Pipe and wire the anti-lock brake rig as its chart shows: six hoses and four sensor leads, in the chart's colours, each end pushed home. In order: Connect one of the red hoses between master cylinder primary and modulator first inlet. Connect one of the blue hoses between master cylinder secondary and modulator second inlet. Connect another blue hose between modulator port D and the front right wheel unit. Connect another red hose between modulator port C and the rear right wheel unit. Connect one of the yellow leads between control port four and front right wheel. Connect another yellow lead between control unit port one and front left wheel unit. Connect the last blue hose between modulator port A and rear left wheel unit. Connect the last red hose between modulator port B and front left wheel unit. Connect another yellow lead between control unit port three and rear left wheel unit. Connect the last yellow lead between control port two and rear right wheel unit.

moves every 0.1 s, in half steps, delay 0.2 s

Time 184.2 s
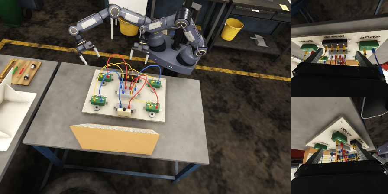C556 R429750494554571454565500576110e463686558 L512751502484583446596500471110e575654503

hold
hold
hold
hold
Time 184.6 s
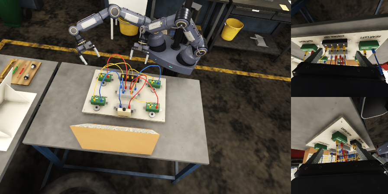C556 R429750494554571454565500576110e463686558 L512751502484583446596500471110e575654503

done
